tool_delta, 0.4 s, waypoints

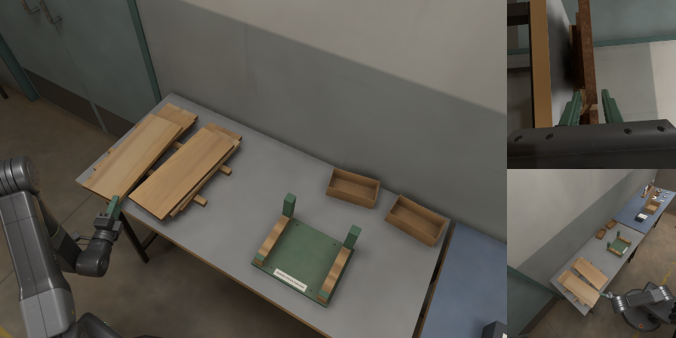R -469 1087 661, 10 0 99, 0 -100 0, 30. Base. Camera 1148, 0 80 59, 100 0 0

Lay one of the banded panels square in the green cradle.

R501499538500500500501 B500500500
